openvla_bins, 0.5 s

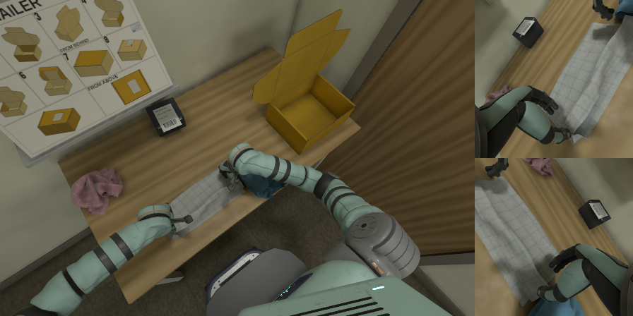R -21 74 879, 21 60 77, -72 -44 54, 37, tips 13 15 105, 18 64 106, 3 64 105. L -215 211 808, 11 67 73, 40 64 -65, 38, tips 13 -14 105, 18 -65 105, 4 -64 105. Base. Camera 897, 3 -42 -91

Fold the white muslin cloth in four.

112 119 98 142 87 98 117 128 128 128 128 128 128 128 128 128 122 122 100 154 139 165 121 128 128 128 128 128 128 128 128 128 128 128 128
